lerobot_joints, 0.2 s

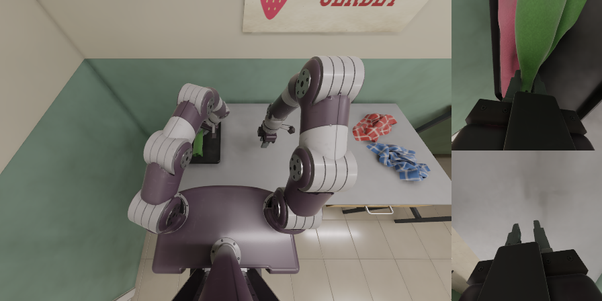R joints 0 21 23 112 1 24 -91, 396 -191 914, 0 0 -100, 100 0 0, 30. L joints -21 54 17 77 -41 54 51, 499 146 853, 1 57 -82, -1 -82 -57, 26. Torso joints 708. Base. Head 0 62. Camera 7 0 1565, 47 0 -88, 0 -100 0
{"right_j1.pos": 0.4, "right_j2.pos": 20.7, "right_j3.pos": 22.8, "right_j4.pos": 112.5, "right_j5.pos": 0.5, "right_j6.pos": 23.6, "right_j7.pos": -91.2, "right_grip.pos": 31, "left_j1.pos": -21.2, "left_j2.pos": 53.7, "left_j3.pos": 16.6, "left_j4.pos": 76.6, "left_j5.pos": -40.9, "left_j6.pos": 54.2, "left_j7.pos": 51.3, "left_grip.pos": 27, "t1.pos": 708.1, "forward.pos": 0.0, "left.pos": 0.0, "turn_left.pos": 0.0, "pan.pos": 0.1, "tilt.pos": 62.1}

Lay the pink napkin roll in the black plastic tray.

{"right_j1.pos": 0.4, "right_j2.pos": 20.7, "right_j3.pos": 22.8, "right_j4.pos": 112.5, "right_j5.pos": 0.5, "right_j6.pos": 23.6, "right_j7.pos": -91.1, "right_grip.pos": 31, "left_j1.pos": -21.9, "left_j2.pos": 54.5, "left_j3.pos": 16.4, "left_j4.pos": 75.8, "left_j5.pos": -38.0, "left_j6.pos": 52.4, "left_j7.pos": 50.0, "left_grip.pos": 22, "t1.pos": 708.2, "forward.pos": 0.0, "left.pos": 0.2, "turn_left.pos": 0.0, "pan.pos": 0.1, "tilt.pos": 62.1}
